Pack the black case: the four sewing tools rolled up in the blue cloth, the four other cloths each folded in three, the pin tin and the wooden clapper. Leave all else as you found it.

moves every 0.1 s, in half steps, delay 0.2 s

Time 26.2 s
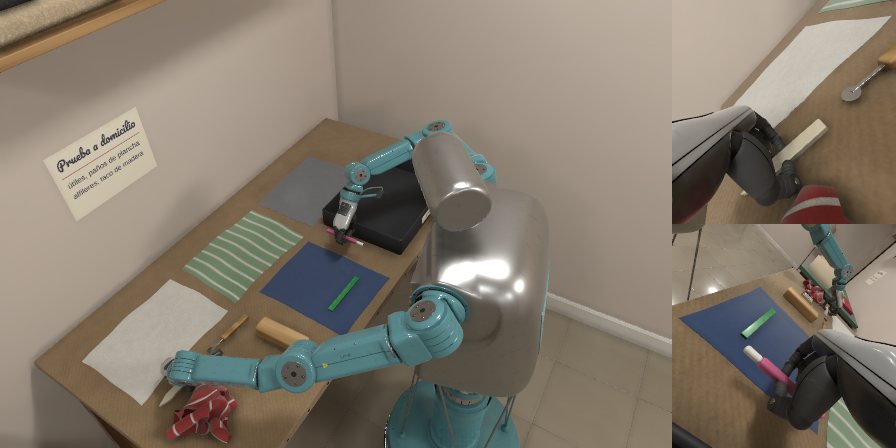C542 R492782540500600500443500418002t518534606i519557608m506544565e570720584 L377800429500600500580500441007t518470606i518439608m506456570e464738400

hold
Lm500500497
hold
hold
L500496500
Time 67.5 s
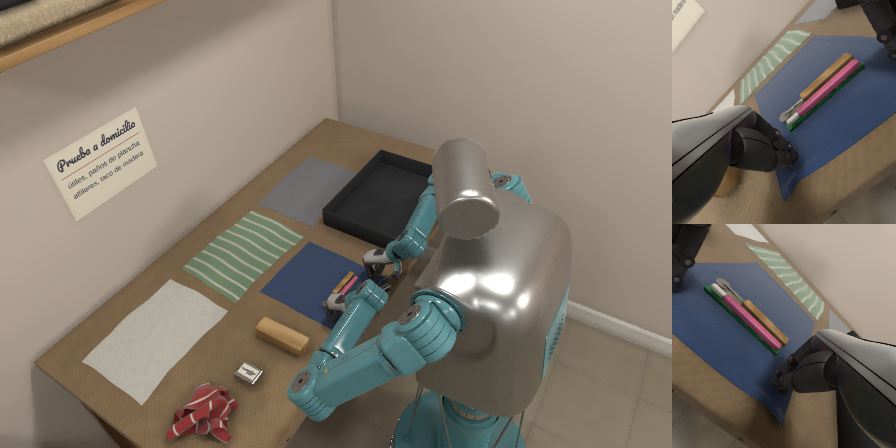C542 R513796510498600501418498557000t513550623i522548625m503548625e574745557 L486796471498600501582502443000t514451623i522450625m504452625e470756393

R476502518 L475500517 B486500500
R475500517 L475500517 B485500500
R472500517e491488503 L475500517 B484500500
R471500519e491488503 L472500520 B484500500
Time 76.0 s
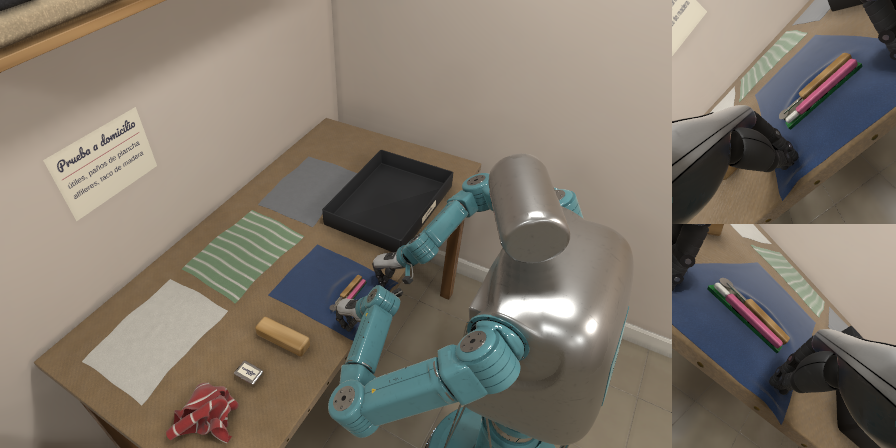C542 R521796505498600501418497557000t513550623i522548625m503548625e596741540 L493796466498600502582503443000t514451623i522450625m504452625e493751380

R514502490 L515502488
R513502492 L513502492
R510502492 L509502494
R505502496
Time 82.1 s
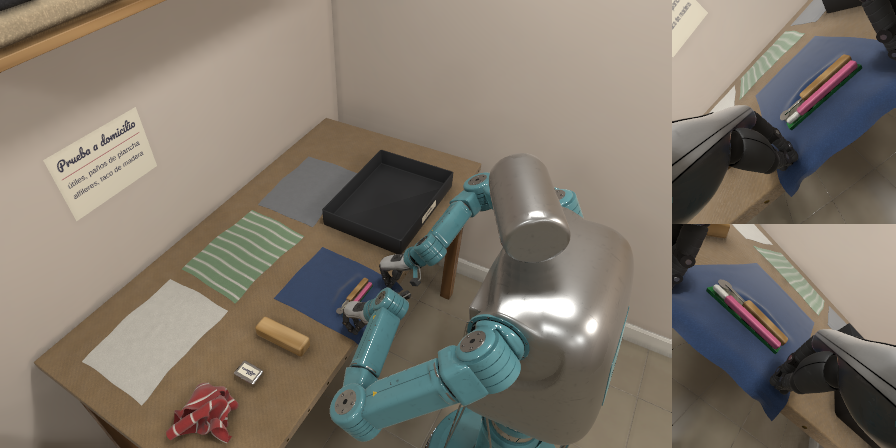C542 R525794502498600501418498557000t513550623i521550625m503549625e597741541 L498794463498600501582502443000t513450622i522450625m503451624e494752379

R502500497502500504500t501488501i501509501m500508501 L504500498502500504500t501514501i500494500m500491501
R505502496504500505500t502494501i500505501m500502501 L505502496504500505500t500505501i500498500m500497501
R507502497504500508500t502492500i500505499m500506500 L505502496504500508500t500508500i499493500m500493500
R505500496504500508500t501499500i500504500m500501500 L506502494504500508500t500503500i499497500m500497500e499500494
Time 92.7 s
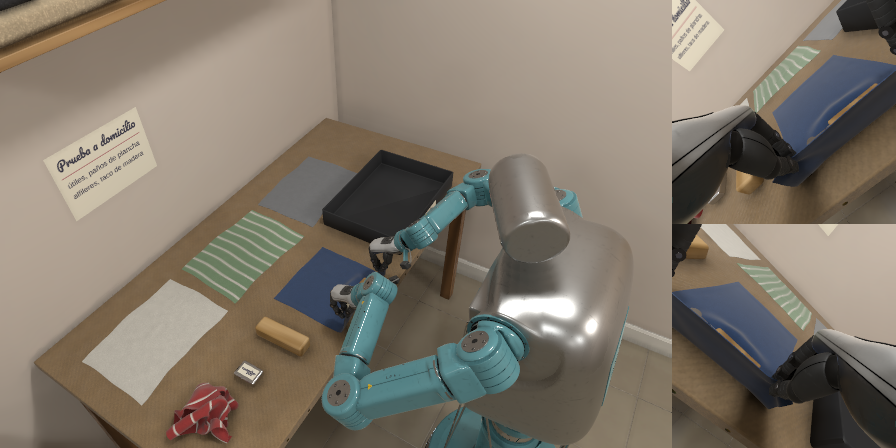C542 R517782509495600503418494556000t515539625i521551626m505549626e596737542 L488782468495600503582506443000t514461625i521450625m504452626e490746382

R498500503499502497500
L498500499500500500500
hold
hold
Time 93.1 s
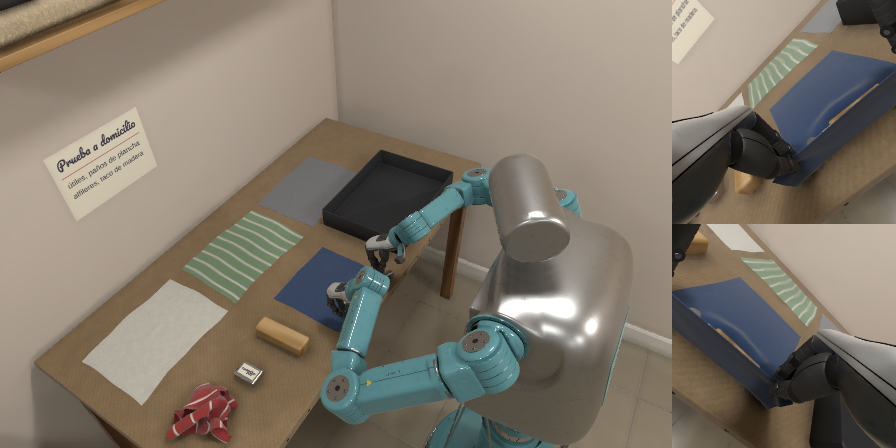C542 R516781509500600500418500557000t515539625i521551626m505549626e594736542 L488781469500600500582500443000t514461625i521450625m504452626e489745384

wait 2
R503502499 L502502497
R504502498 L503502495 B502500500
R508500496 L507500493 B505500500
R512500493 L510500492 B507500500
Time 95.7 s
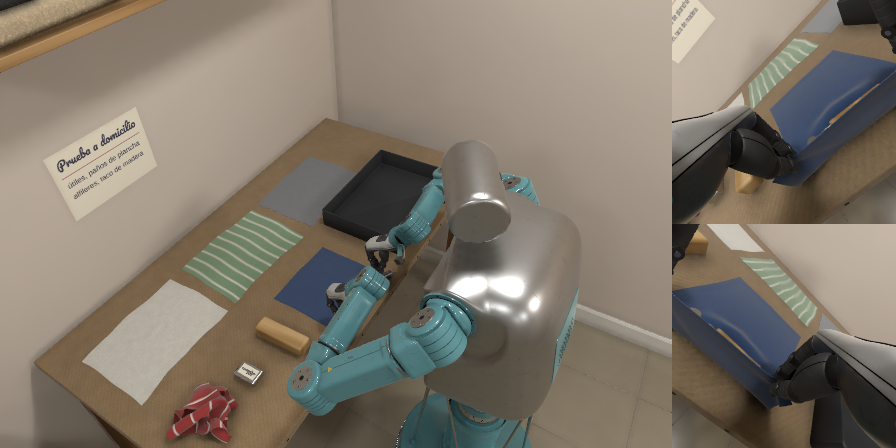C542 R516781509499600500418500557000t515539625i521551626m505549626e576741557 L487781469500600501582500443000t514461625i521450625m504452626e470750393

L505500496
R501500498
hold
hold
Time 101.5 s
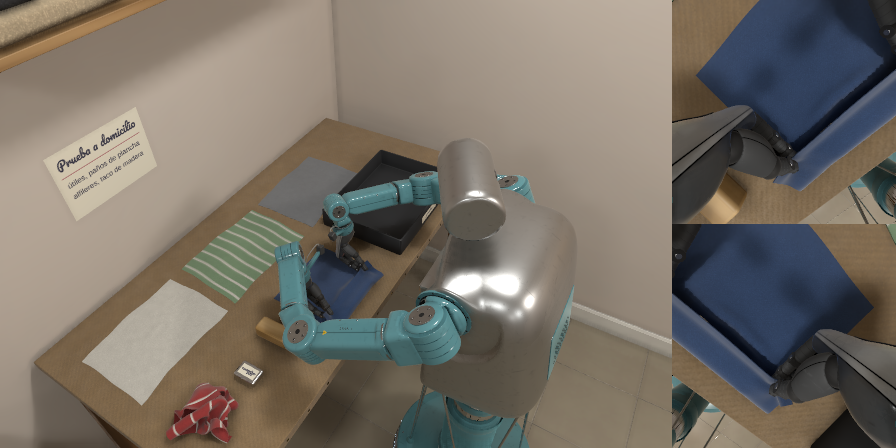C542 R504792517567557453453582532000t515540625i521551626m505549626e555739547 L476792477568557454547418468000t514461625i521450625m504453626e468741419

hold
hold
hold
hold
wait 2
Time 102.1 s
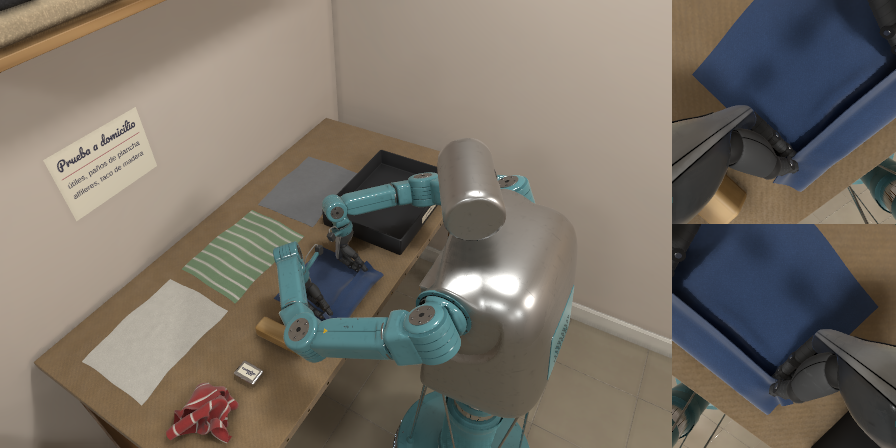C542 R504792517568556453454583532000t515540625i521551626m505549626e554740546 L476792477568556453546417468000t514461625i521450625m504453626e468741420

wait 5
L501498498t502484494i499509496m501504497
Lt501489496i499505498m500501498
L502496497t501500498i500496499m500492499
L502496497t501499500i500499500m500496500
L502494497t501505500i500493499m500491500
Lt500504500i500495499m500496500
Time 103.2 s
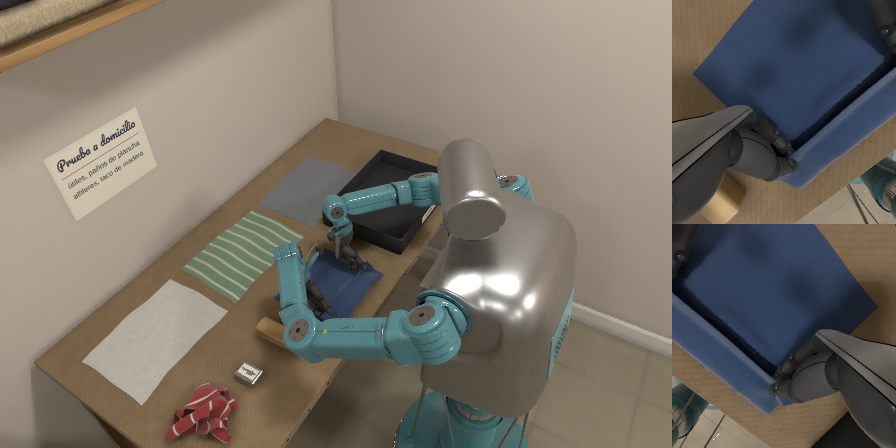C542 R504792517568556453454583532000t515540625i521551626m505549626e554740546 L476792476568556453546417468000t515460624i521447625m504448625e468741420

L497496505t500508499i500491499m500492500
L489496509t500502500i500497500m500498500
L481496514t500506500i500495501m500494500
L473496516t500504500m500496500
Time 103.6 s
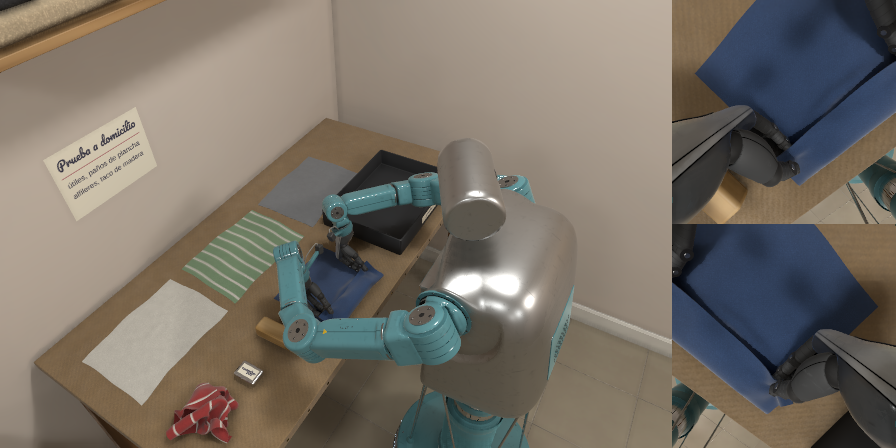C542 R504792517568556453454583532000t515540625i521551626m505549626e554740546 L476791476568556453546417468011t515466624i521440625m504440625e468741419

L469498518t500507500i500494500m500493500
L471498519t500502500i500498500m500498500
L477496516t500505500i500495500m500495500
L484494509t500502500i500498500m500498500
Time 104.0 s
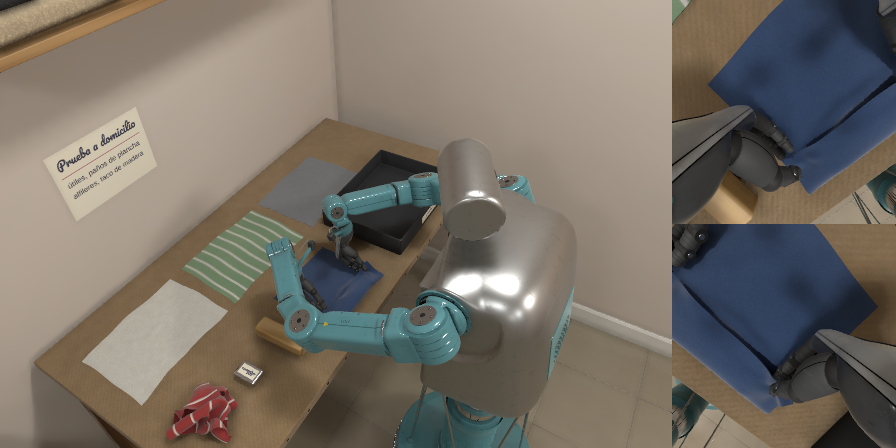C542 R504792517568556453454583532000t515540625i521551626m505549626e554740546 L470790480568556453546417469022t515472624i521435625m504434625e469739424

L494490506504500505500t500506500i500495500m500495500
L501484503506500509500t500503500i500498500m500498500
L506476502511500517500t500506500i500494500m500495500
L511470502514500522500t500502500i500498500m500498500
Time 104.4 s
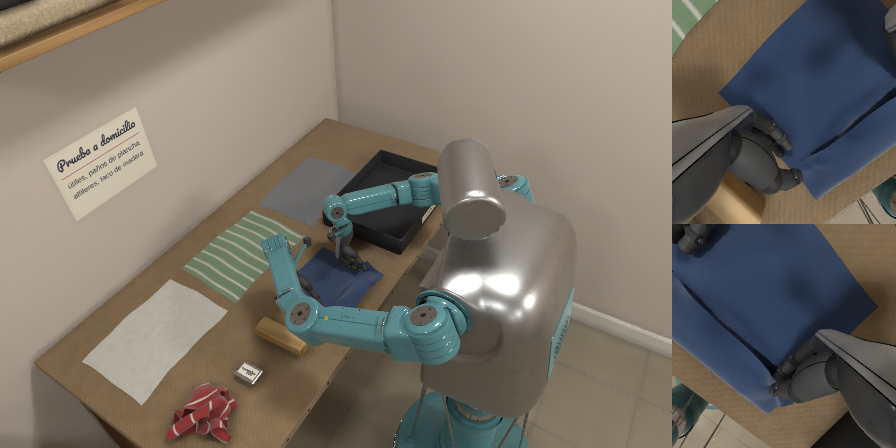C542 R504792517568556453454583532000t515540625i521551626m505549626e554740546 L468788482567558454548419467031t515476624i521430625m504430625e469736428

L513468502518500527500t500506500i500494500m500494500
L515470503520500528500t500502500i500498500m500497500
L517476504520500528500t500506500i500494500m500494500e485494464
L518482505520500528500t500502500i500498500m500498500
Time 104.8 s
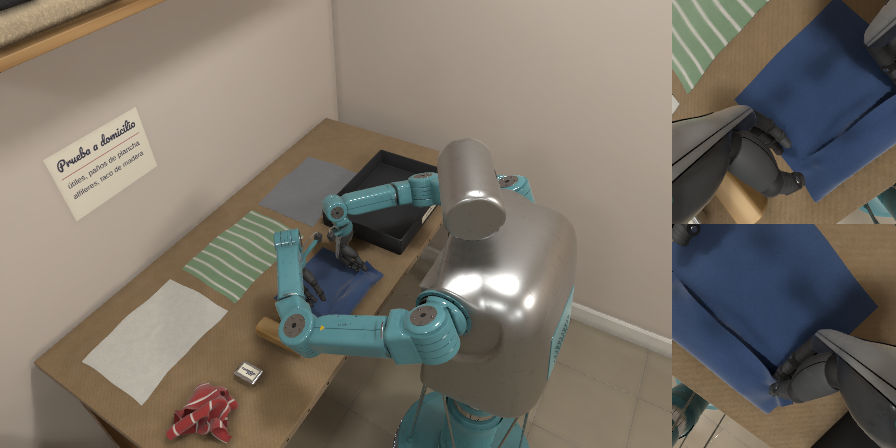C542 R504792517568556453454583532000t515540625i521551626m505549626e554740546 L469783483556574461561432458041t515481624i521425625m504425625e466736420

L523490505518500527500t500504500i500496500m500497500
L529498507519500525500i500498500
L536502507522500524500t500503500i500498500m500498500
L543504507522500524500i500498500m500498500
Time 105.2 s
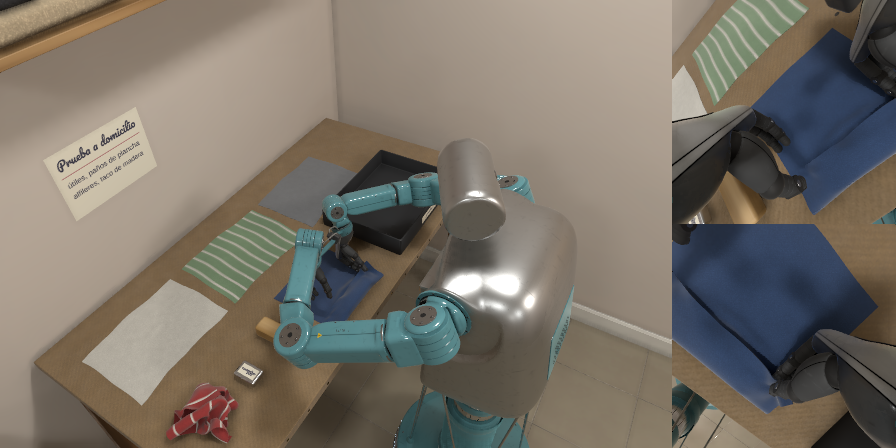C542 R504792517568556453454583532000t515540625i521551626m505549626e554740546 L473780484539588473573453450048t515485624i521421625m504421625e464736413

L549504509525500524500
L551506510526500522500t501502500m500498500
L551508510526498522500
L553508511524498521500i500499500
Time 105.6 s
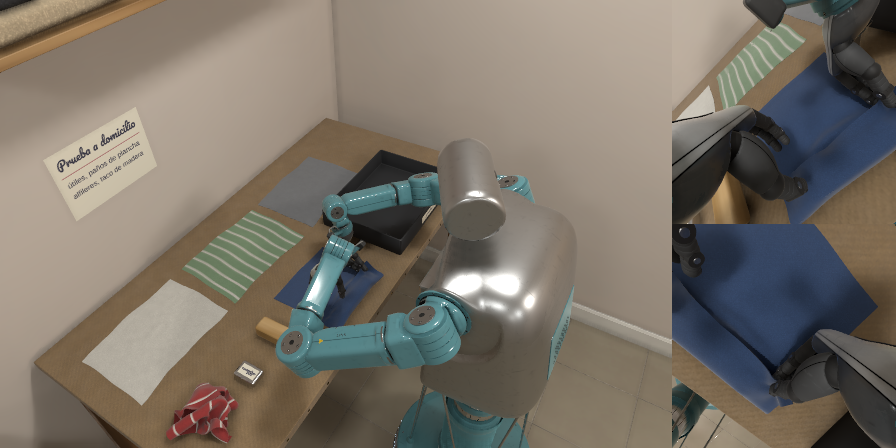C542 R504792517568556453454583532000t515540625i521551626m505549626e554740546 L482781487522597490579476443053t515487624i521419625m504419625e464740410

L548508510523498520500t500501500
L545508508521498516500t500501500i500498500m500499500
L536506507517498514500
L527504506512500511500e511510509
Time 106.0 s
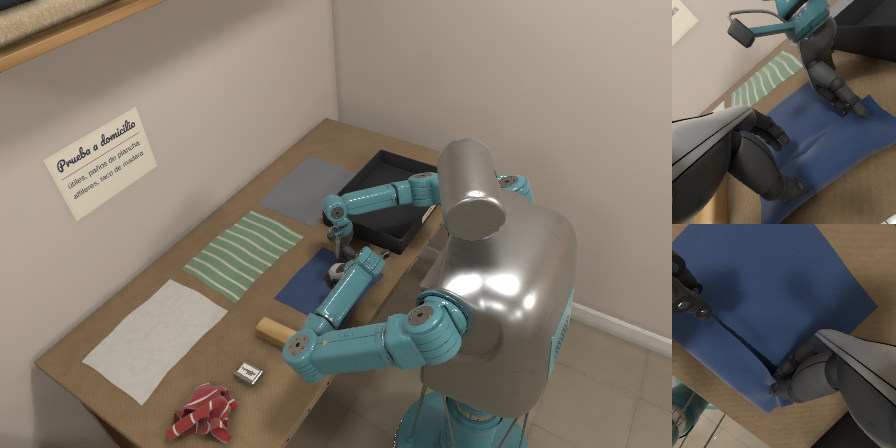C542 R504792517568556453454583532000t515540625i521551626m505549626e554740546 L492783489507599508582499442055t515488624i521418625m504418625e468746410

L515502503508500506500e504502505
hold
hold
hold
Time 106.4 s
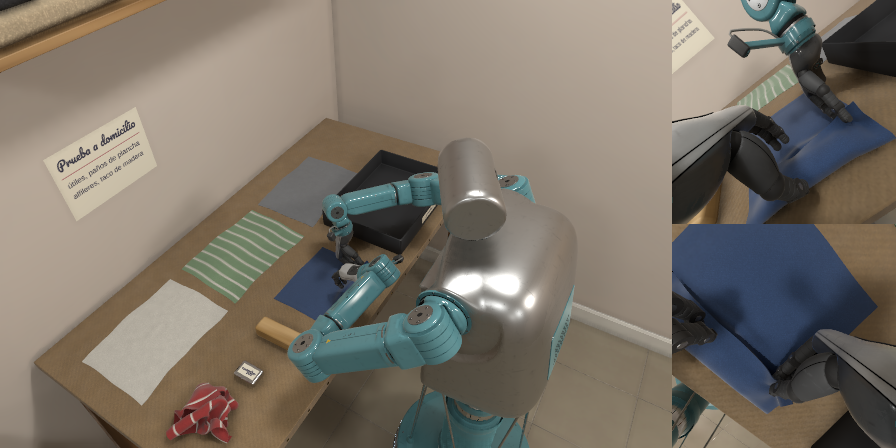C542 R504792517568556453453583532000t515540625i521551626m505549626e554740546 L496784491501599517582509443056t515489624i521417625m504417625e470748412

hold
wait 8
R500498500
R501496498t501515495i499490496m500496498
R504496498501500498500t500506498i500498499m499503499
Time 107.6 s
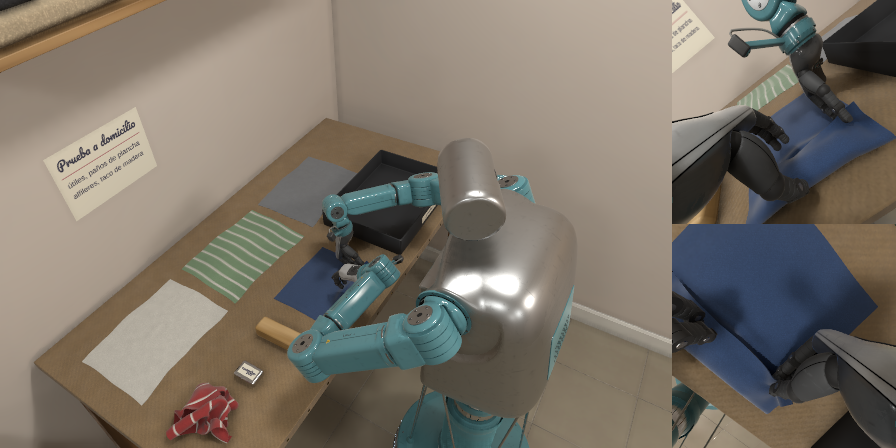C542 R504792517568556453454583532000t515540625i521551626m505548626e554740546 L496784491501599517582509443056t515489624i521417625m504417625e470748412

R504496498t500503499i500500499m499504500
R503494499t500495499i500507500m500510500
R500494500t500499499i500502499m500505500
R495496504t500493499i500507499m500507500
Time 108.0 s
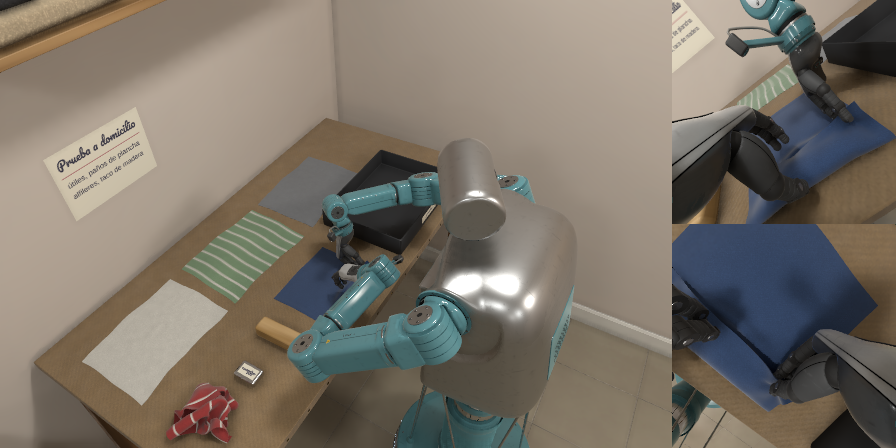C542 R505792517568556453454583532000t515540625i521554626m504552625e555740547 L496784491501599517582509443056t515489624i521417625m504417625e470748412

R488496507t500497500i500503500m500502500
R481496514t500492500i500507500m500507500 L500504500
R476498518t500497500i500503500m500503500 L500506500
R472498520t500492500i500507500m500508500 L500512500
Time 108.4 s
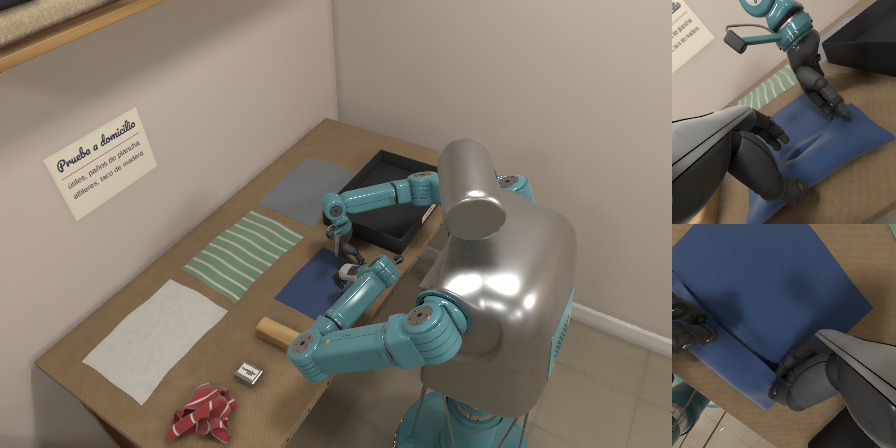C542 R503790518568556453454583532010t515535624i521559625m504559625e554739546 L496784491501599517582509443056t515489624i521417625m504417625e470748412

R472496520t500497500i500503500m500502500 L500516500498500499500
R477496516t500494500i500506500m500506500 L500520500
R485496512t500497500i500503500m500502500 L500522500
R494492508502500504500t500494500i500506500m500506500 L500524500
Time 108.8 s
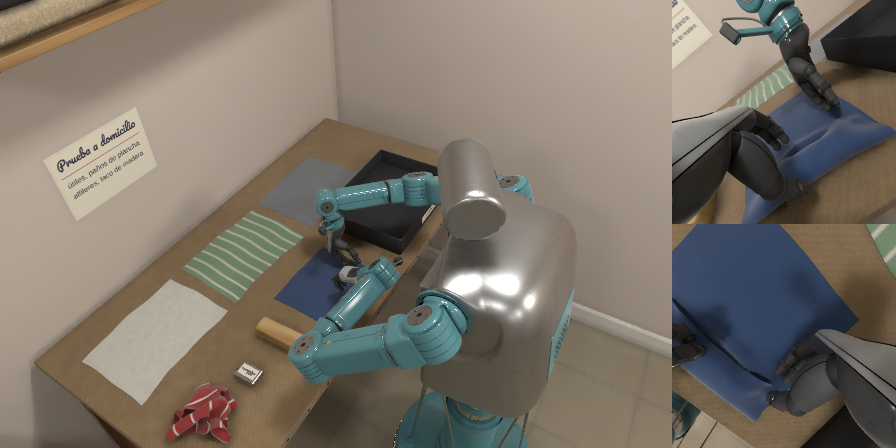C542 R498790522568556453454583532022t515528624i521565625m504566625e549736543 L496786491501599516582508443056t515489624i521417625m504417625e470749412

R501488506504500508500t500497500i500502500m500503500 L500524500
R506484506508500513500t500494500i500505500m500506500e525492531 L500522500
R508480506511500517500t500497500i500503500m500503500 L500520500498500499500
R511476505513500520500t500494500i500506500m500505500 L498518499
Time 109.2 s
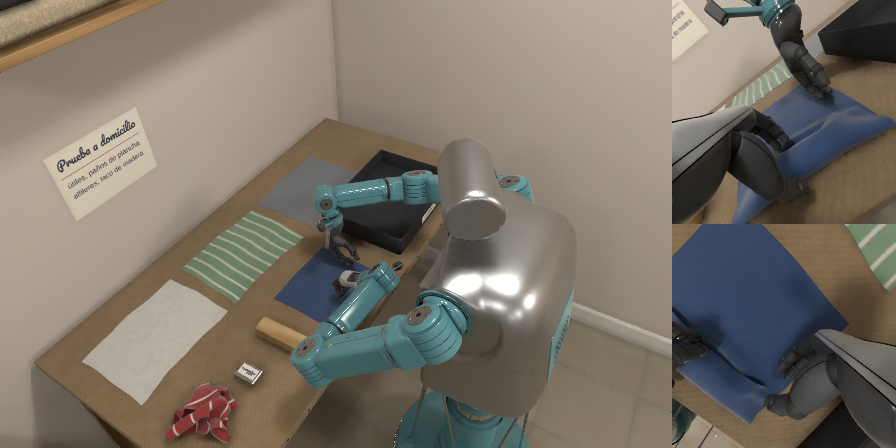C542 R497788524566559454451580534033t515523624i521571625m504571625e549735543 L496791491501599516582508443056t515489624i521417625m504417625e471751411

R513474506514500522500t500497500i500503500m500502500 L500514500
R512476508514500522500t500495500i500505500m500505500
R510478507513500520500t500498500i500502500m500502500
R509482504511500517500t500494500i500505500m500505500
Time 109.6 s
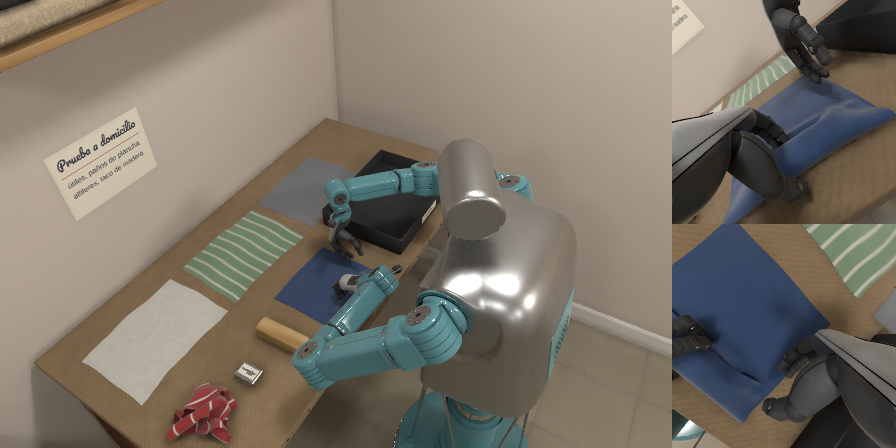C542 R498783525556573461440568542043t515518624i521576625m504576625e556733551 L496795491502599515582507443056t515489624i521417625m504417625e472753410

R508486503508500513500
hold
hold
hold
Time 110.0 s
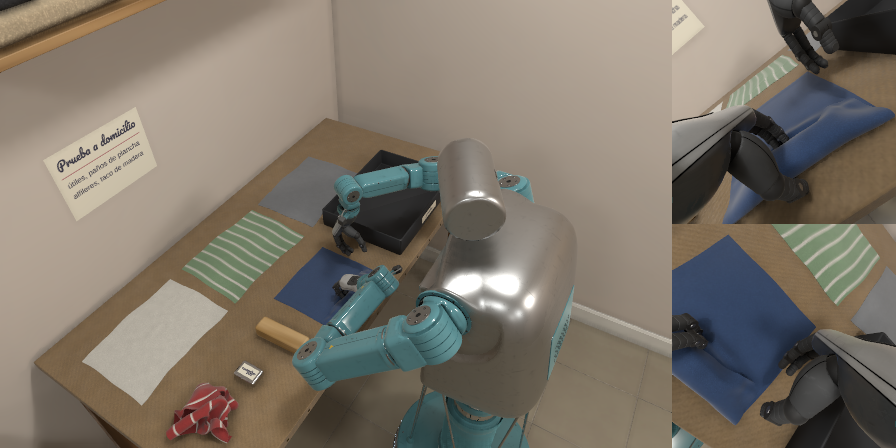C542 R500780527547582467432557546054t515512624i521581625m504581625e562732556 L496795491502599515582507443056t515489624i521417625m504417625e472753410

R500500500
Lt500497500i500503500m500503500
Lt500494500i500505500m500505500
Li500505500m500505500
Lt500495500i500505500m500505500
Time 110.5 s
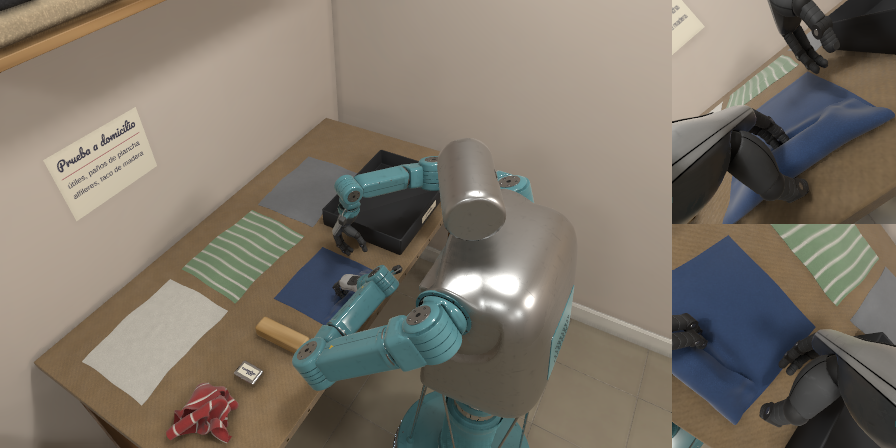C542 R500780527547582467433558546055t514512624i521581625m504581625e563732556 L496795491502599515582507443054t515487624i521419625m504419625e472753410

Lt500496500i500505500m500505500
Li500505500m500505500
Lt500497500i500505500m500505500
Lt500496500i500505500m500505500
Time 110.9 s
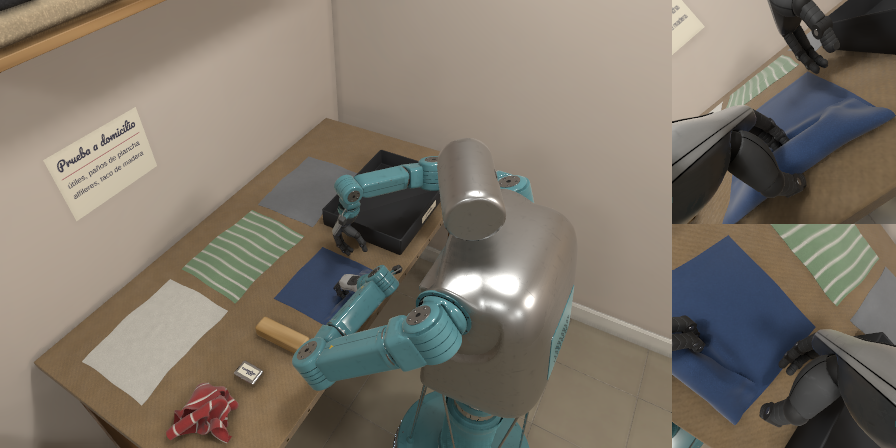C542 R500780527547582467433558546055t514512624i521581625m504581625e563732556 L496795491502599515582507443041t515481624i521425625m504425625e472753410

Li500505500m500505500
Lt500496500i500505500m500506500
Lt500495500i500506500m500506500
Li500506500m500507499
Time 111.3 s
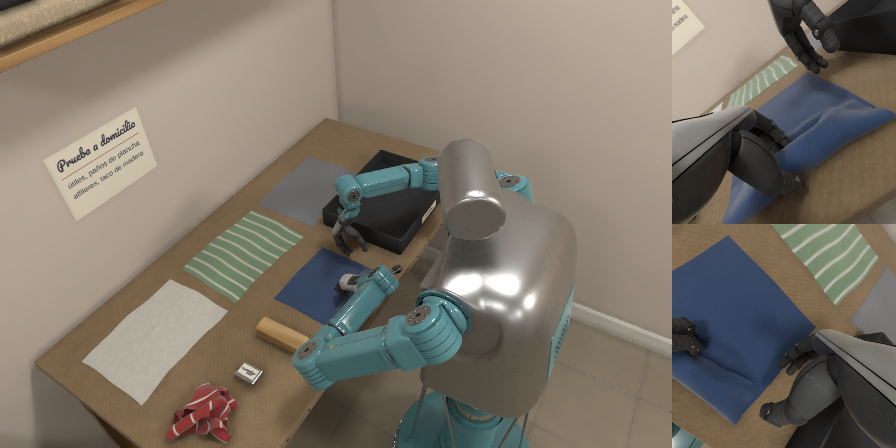C542 R500780527547582467433558546055t514512624i521581625m504581625e563732556 L496794491502599515582507443035t516479624i521430626m504429626e472753410

Lt500499500i500507500m500502499
Lt500495499i499505499m501504499
Lt500490498i499507498m501505498
Lt500489498
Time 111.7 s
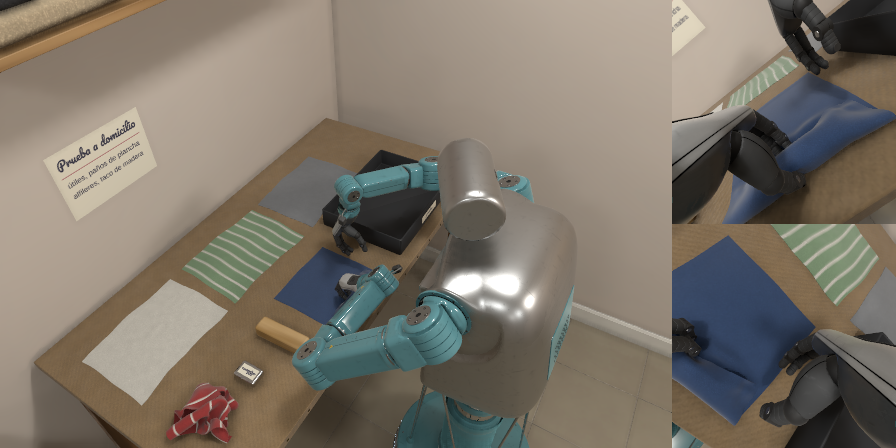C542 R500780527547582467433558546055t514512624i521581625m504581625e563732556 L496794491502599515582507443033t515481625i522433627m504431626e472753410

hold
hold
hold
hold
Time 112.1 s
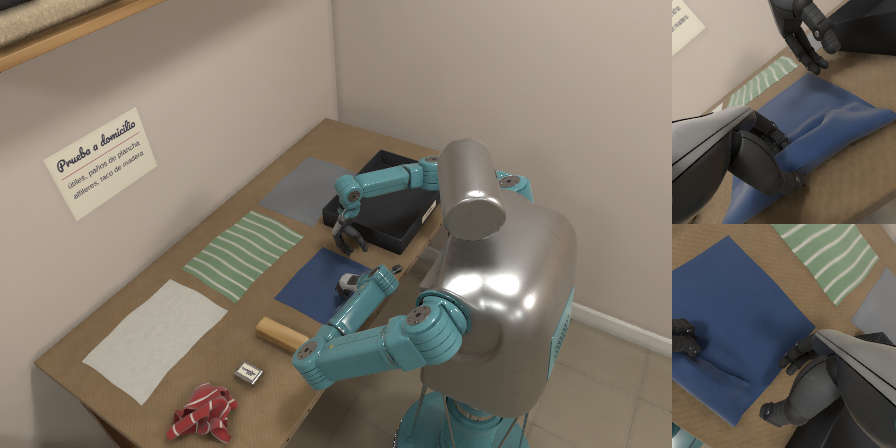C542 R500780527547582467433558546055t514512624i521581625m504581625e563732556 L496794491502599515582507443032t515480625i521433626m504432626e472753410

hold
Lt501489499i500505499m500505499
hold
Lt501489498
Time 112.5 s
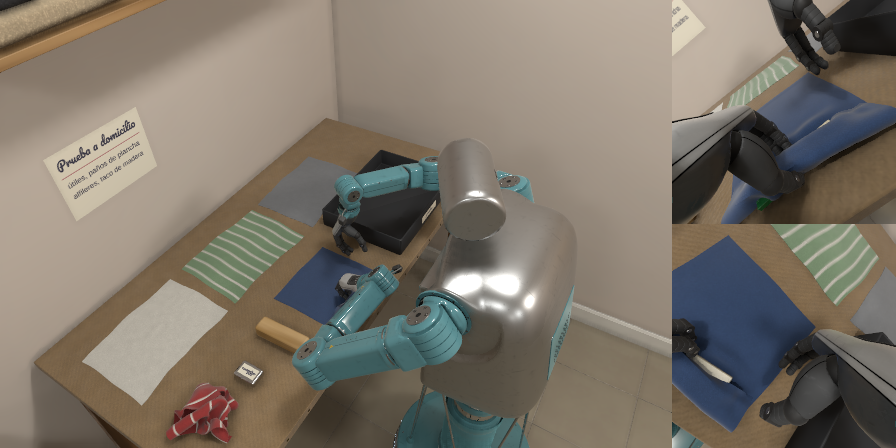C542 R500780527547582467433558546055t514512624i521581625m504581625e563732556 L496794491502599515582507443030t515479625i521435626m504432626e472753410

Li500506499m500506499
Li500507498
Lt501489498
L500504500
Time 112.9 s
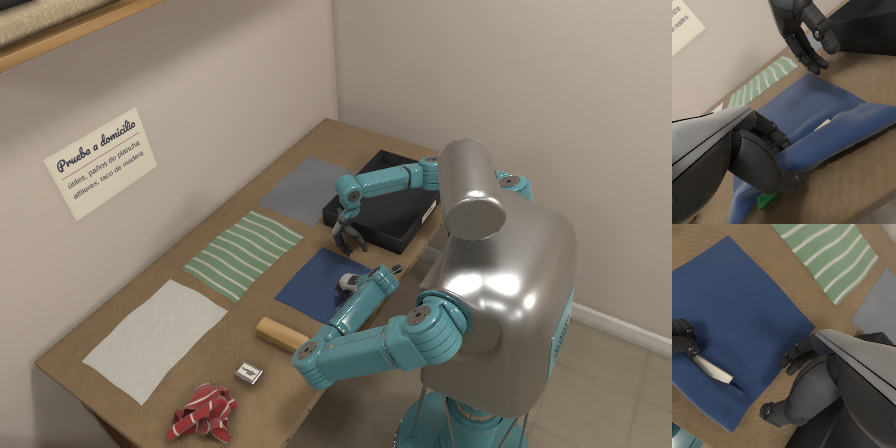C542 R500780527547582467433558546055t514512624i521581625m504581625e563732556 L496794491502599515582507443030t515478625i521435626m504432626e472753410

L500502500t501491499i499503499m500503499
L500500500t500495499i500499500m500500499
L500498500t500503500i500490500m500492499
L499496497t500498499i500496499m500498499
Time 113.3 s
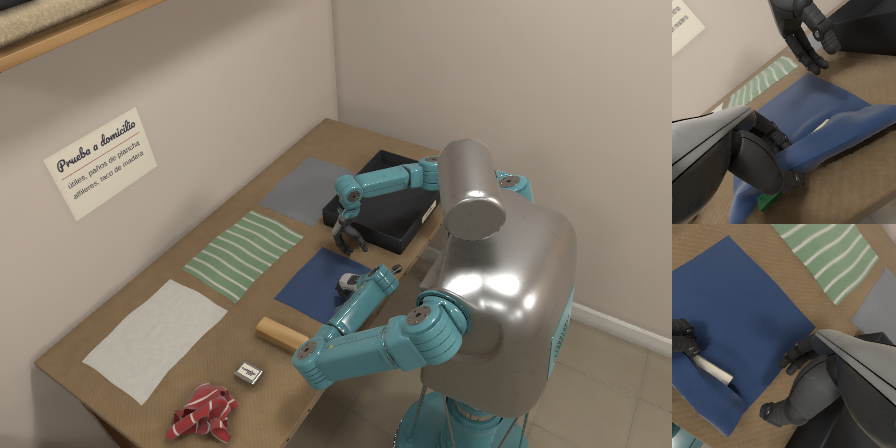C542 R500780527547582467433558546055t514512624i521581625m504581625e563732556 L496794491502599515582507443030t515478625i521435626m504432626e472753410

L496492492t500503500i500492500m500494500
L490486486t500501500i500497500m500498500
L482478473t500507500i500493500m500493500e483480472
L474472463t500502500i500499500m500499500e477474458
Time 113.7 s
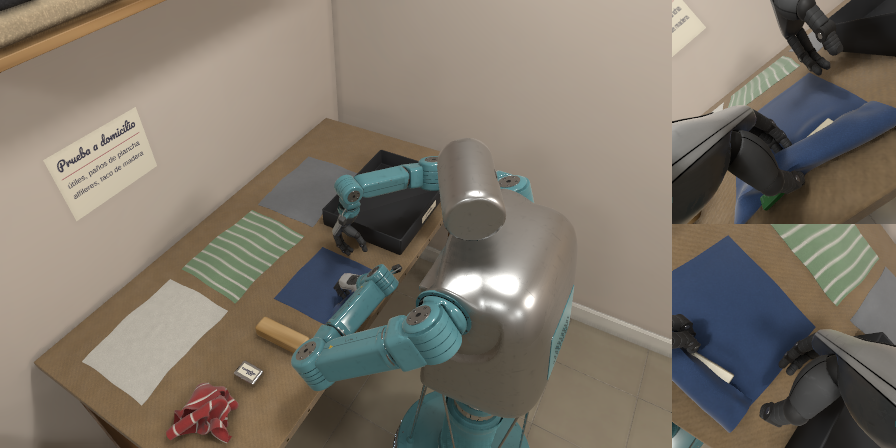C542 R500780527547582467433558546055t514512624i521581625m504581625e563732556 L496793490502599515582507443038t515479624i521427625m504426625e472752409

L468468455t500505500i500496500m500496500e477472448
L467468452t500502500i500498500m500498500e478472442
L467468452t500504500i500496500m500496500e481470442
L471470454t500502500i500498500m500498500e484470444
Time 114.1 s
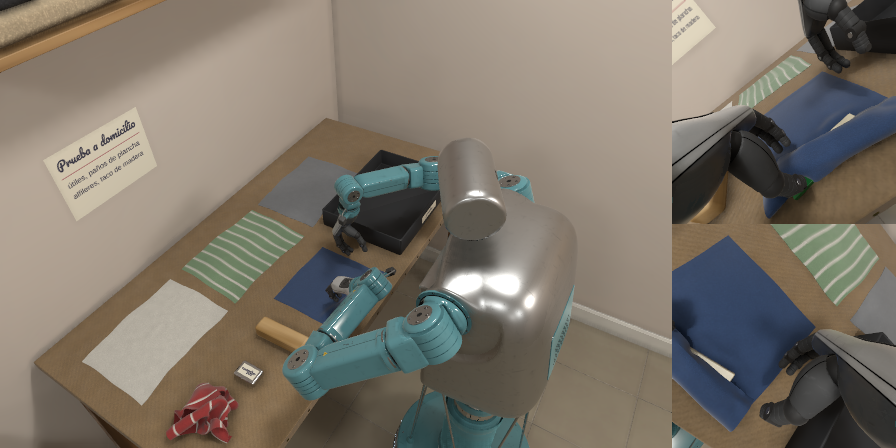C542 R500780527547582467433558546055t514512624i521581625m504581625e563732556 L490787481502599515582507443047t515484625i521422625m504422625e468748401

L475474462t500503500i500497500m500497500
L480480472
L488490485m500499500
hold
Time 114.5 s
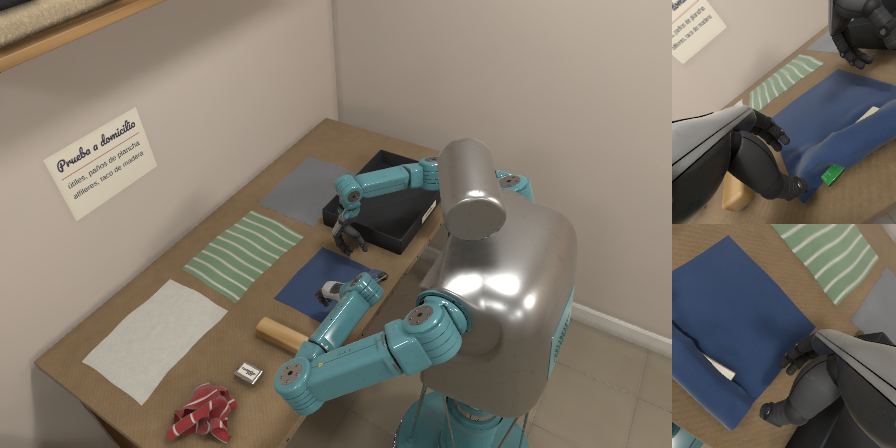C542 R500780527547582467433558546055t514512624i521581625m504581625e563732556 L484781473502599515582507443053t515487625i521419625m504419625e464742390

hold
hold
hold
hold
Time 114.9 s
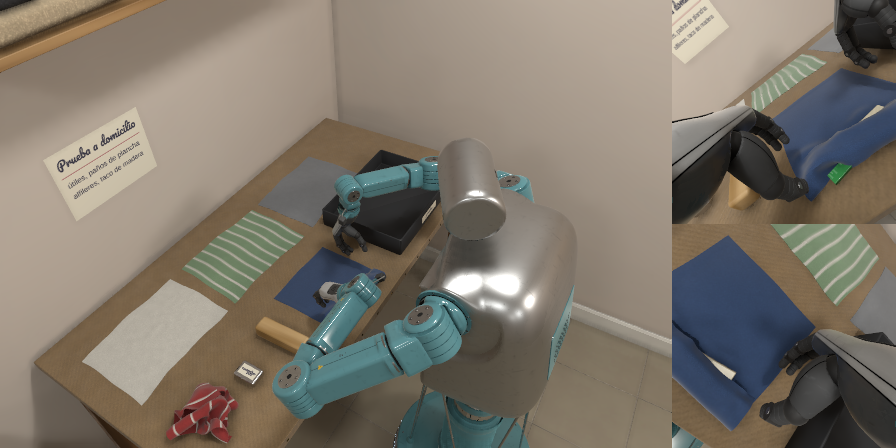C542 R500780527547582467433558546055t514512624i521581625m504581625e563732556 L483780471502599515582507443055t515488625i521418625m504418625e464740387

hold
hold
hold
hold
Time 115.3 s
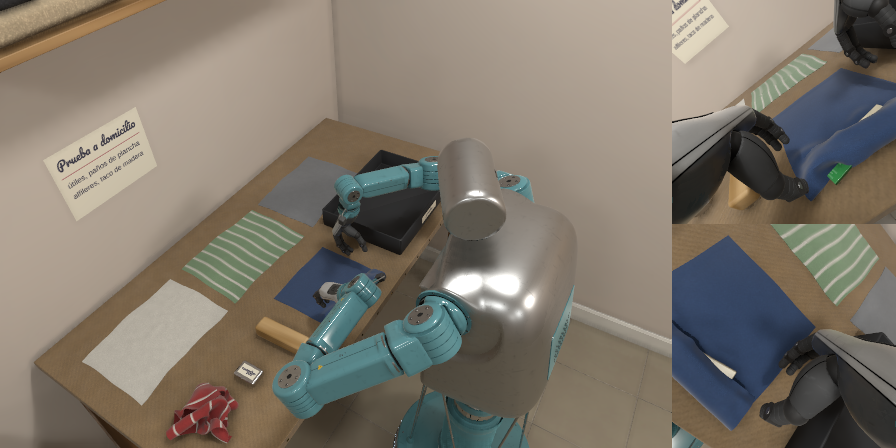C542 R500780527547582467433558546055t514512624i521581625m504581625e563732556 L483780471502599515582507443055t515488625i521418625m504418625e464740387

hold
hold
hold
hold
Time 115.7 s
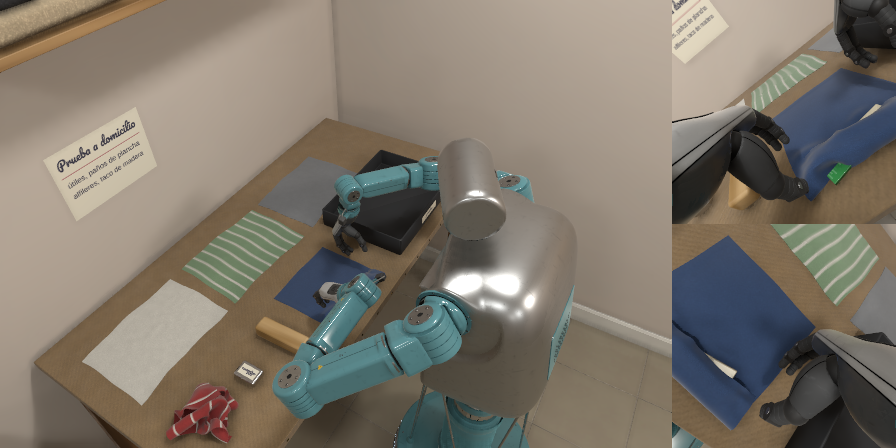C542 R500780527547582467433558546055t514512624i521581625m504581625e563732556 L483780471502599515582507443055t515488625i521418625m504418625e464740387

hold
hold
hold
hold
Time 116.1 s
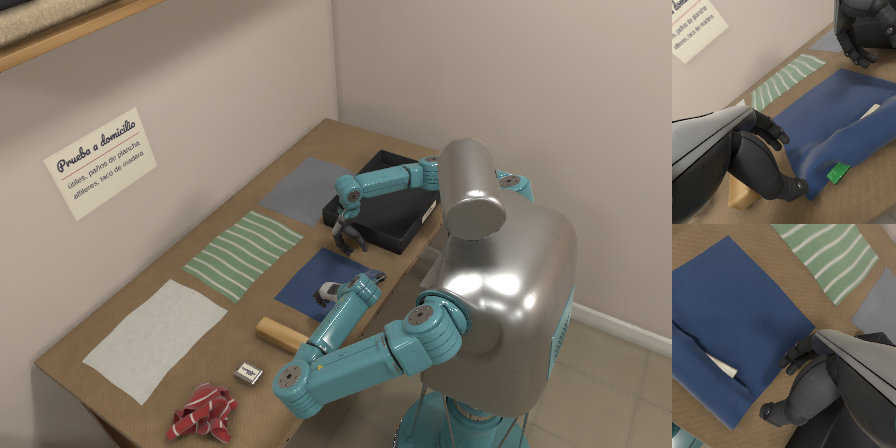C542 R500780527547582467433558546055t514512624i521581625m504581625e563732556 L483780471502599515582507443055t515488625i521418625m504418625e464740387

hold
hold
hold
hold
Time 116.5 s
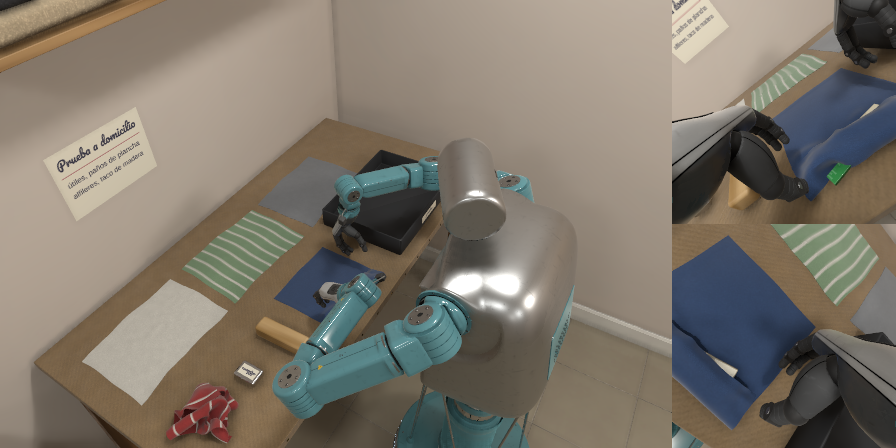C542 R500780527547582467433558546055t514512624i521581625m504581625e563732556 L483780471502599515582507443055t515488625i521418625m504418625e464740387

hold
hold
hold
hold
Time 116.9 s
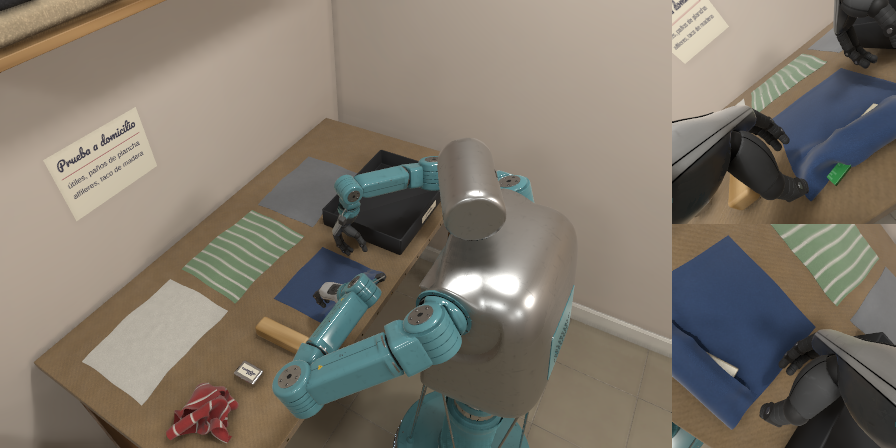C542 R500780527547582467433558546055t514512624i521581625m504581625e563732556 L483780471502599515582507443055t515488625i521418625m504418625e464740387

hold
hold
hold
hold
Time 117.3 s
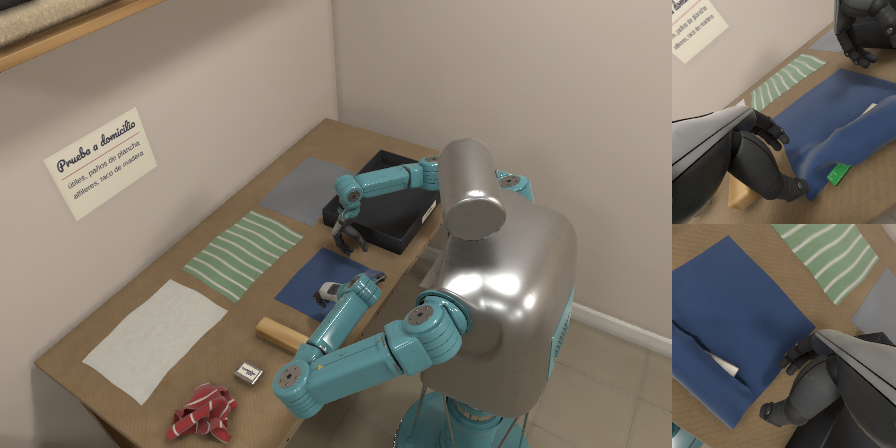C542 R500780527547582467433558546055t514512624i521581625m504581625e563732556 L483780471502599515582507443055t515488625i521418625m504418625e464740387

hold
hold
hold
hold
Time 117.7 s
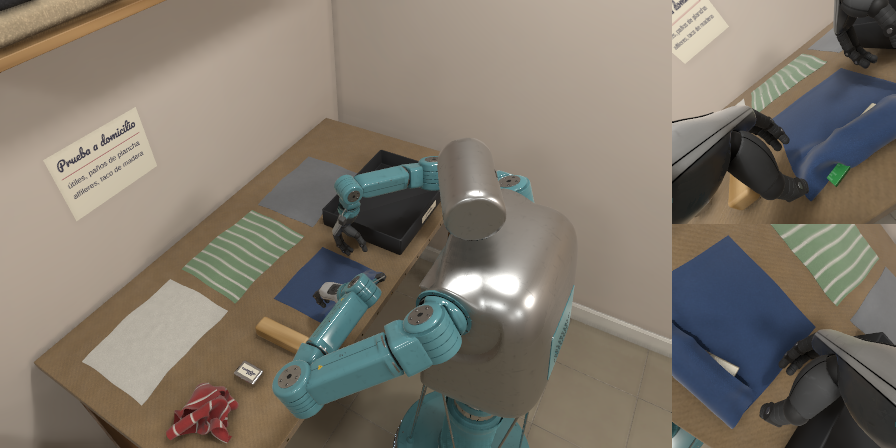C542 R500780527547582467433558546055t514512624i521581625m504581625e563732556 L483780471502599515582507443055t515488625i521418625m504418625e464740387

hold
hold
hold
hold
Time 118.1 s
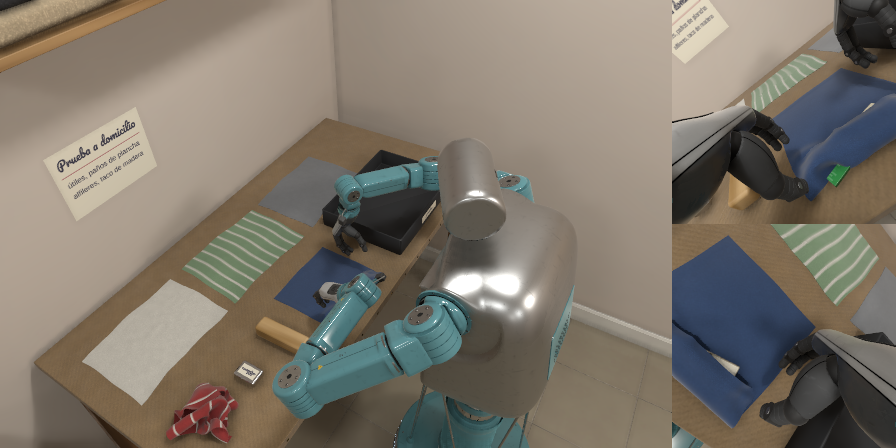C542 R500780527547582467433558546055t514512624i521581625m504581625e563732556 L483780471502599515582507443055t515488625i521418625m504418625e464740387

hold
hold
hold
hold
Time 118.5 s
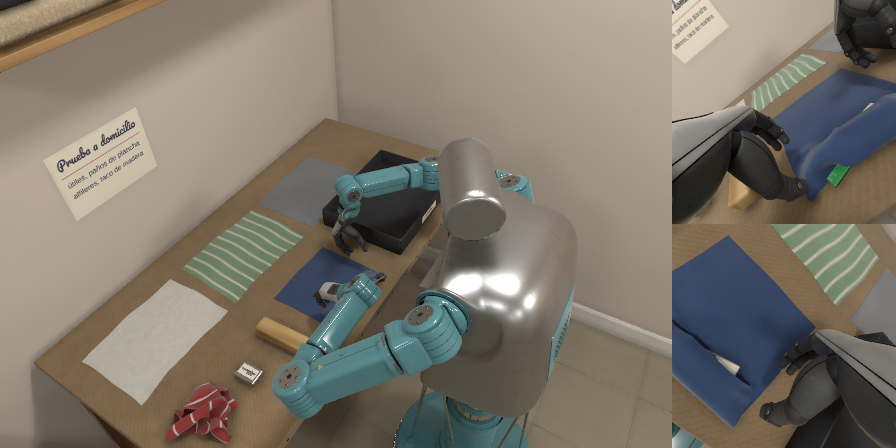C542 R500780527547582467433558546055t514512624i521581625m504581625e563732556 L483780471502599515582507443055t515488625i521418625m504418625e464740387

hold
hold
hold
hold
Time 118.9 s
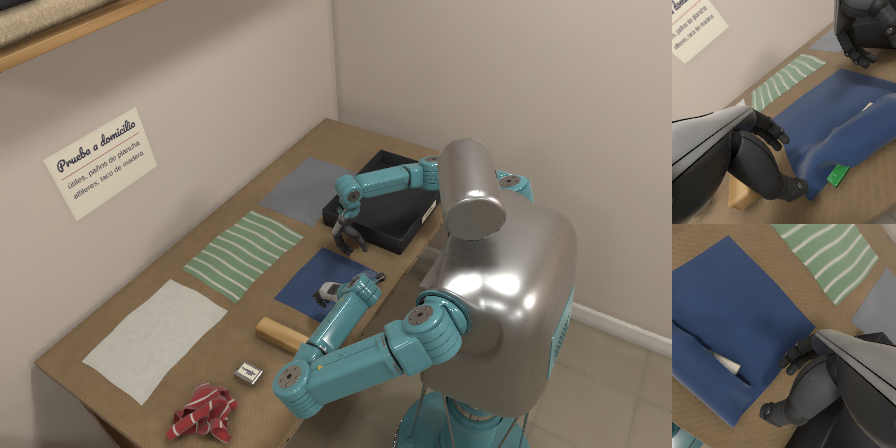C542 R500780527547582467433558546055t514512624i521581625m504581625e563732556 L483780471502599515582507443055t515488625i521418625m504418625e464740387

hold
R505502496504500505500t501504500i500499500m500499500 L501504506502500501500
R508504491508500510500t501508500i500496500m500498500 L505510511502498504500t500501500
R512504489508500513500t500505500i500495500m500496500 L508514517503498507500
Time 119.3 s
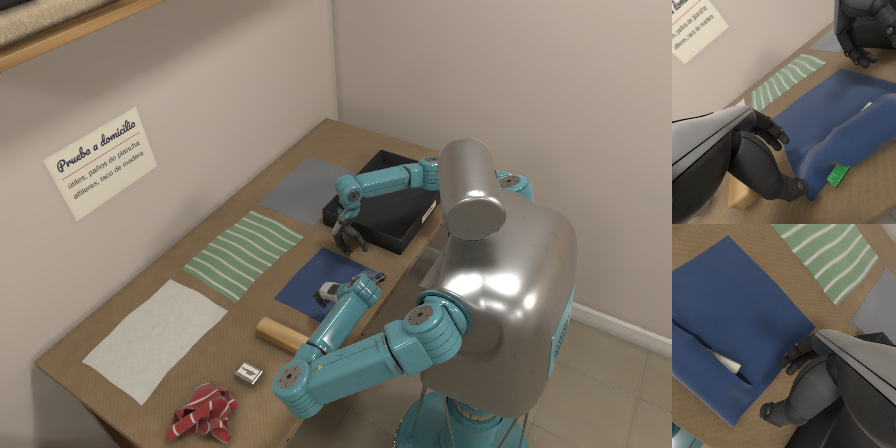C542 R500780527547582467432557546055t514512624i521581625m504581625e563732556 L483780472502599515582507443055t515488625i521418625m504418625e464740387

R514504486510500514500t500503500i500498500m500498500 L508518520503498509500
R517506485511500517500i500499500m500498500 L508520520503498509500
R518506481512500518500t500503500i500496500m500495500 L508520520503498509500m500499500
R519508482514500519500t500504500 L508516520503498509500
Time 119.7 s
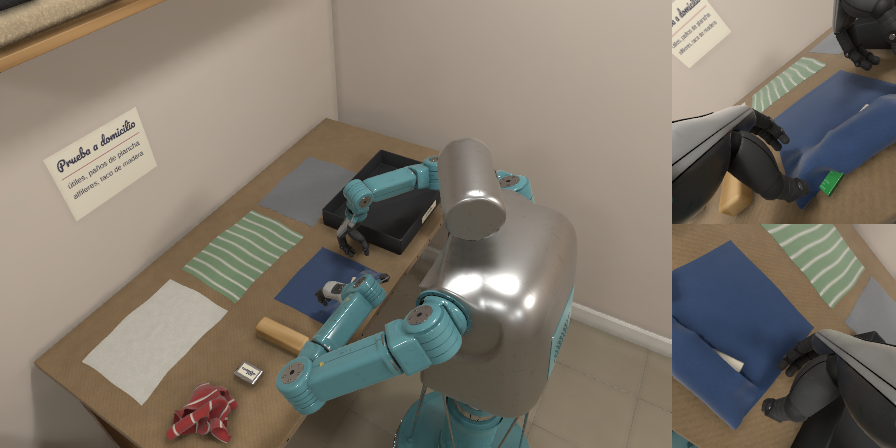C542 R502781524539588473427547550046t515517624i521578625m504578625e566733558 L484784475497598517582513445055t515489625i521418625m504418625e465744391

R520508480514500522500i500496500m500495500 L508516517503498509500
R520508480514500522500t500503500i500496500m500495500 L504512512503500507500
R520508480513500520500t500503500i500496500m500495500 L504508508502500504500
R519510482514500519500t500503500i500496500m500495500
